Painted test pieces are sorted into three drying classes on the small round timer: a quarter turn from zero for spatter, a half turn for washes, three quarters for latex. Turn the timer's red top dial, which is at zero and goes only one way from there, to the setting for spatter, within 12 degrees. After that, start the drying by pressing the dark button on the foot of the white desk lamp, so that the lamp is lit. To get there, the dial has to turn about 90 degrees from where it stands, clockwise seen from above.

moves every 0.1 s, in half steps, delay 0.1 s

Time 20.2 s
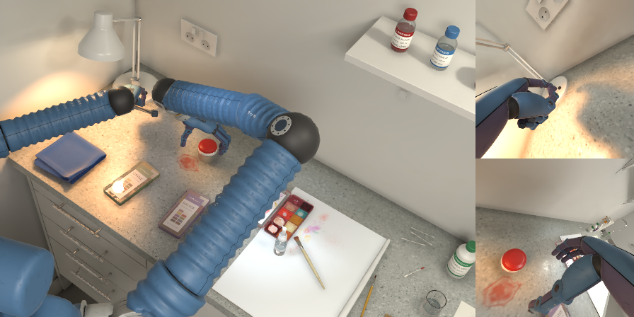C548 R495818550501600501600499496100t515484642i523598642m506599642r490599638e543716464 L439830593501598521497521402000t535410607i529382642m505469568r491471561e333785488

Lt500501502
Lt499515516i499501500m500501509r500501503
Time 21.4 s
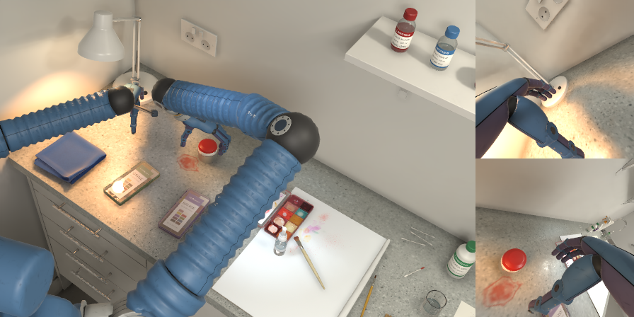C548 R495818550501600501600499496100t515484642i523598642m506599642r490599638e543716464 L439830593501598521497521402116t515526639i523389642m506390642r490389637e333785488

Lm500499500
hold
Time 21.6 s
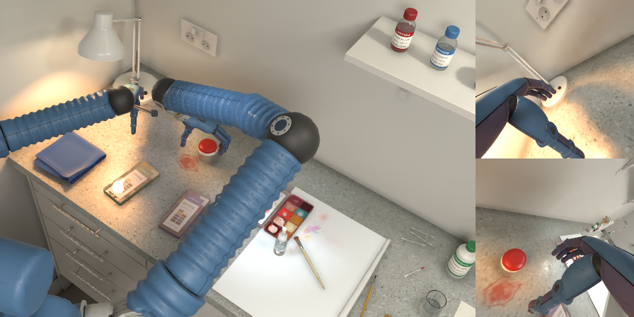C548 R495818550501600501600499496100t515484642i523598642m506599642r490599638e543716464 L439830593501598521497521402116t515527639i523389642m506390642r490388637e333785488

hold
hold
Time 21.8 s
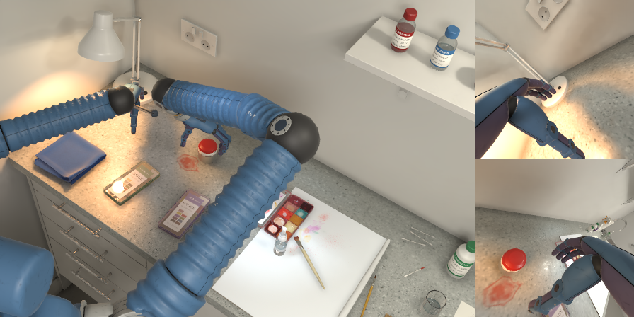C548 R495818550501600501600499496100t515484642i523598642m506599642r490599638e543716464 L439830593501598521497521402116t515527639i523389642m506389642r490388637e333785488

hold
hold
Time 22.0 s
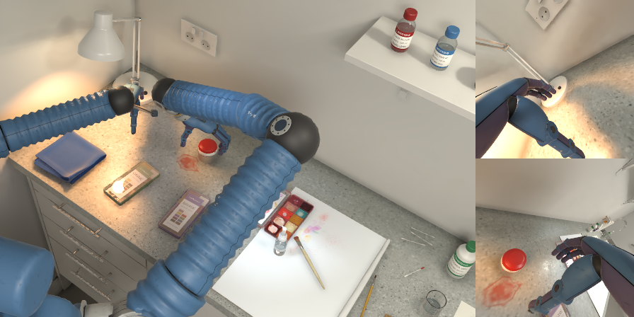C548 R495818550501600501600499496100t515484642i523598642m506599642r490599638e543716464 L439830593501598521497521402116t515527639i523389642m506389642r490388637e333785488

done
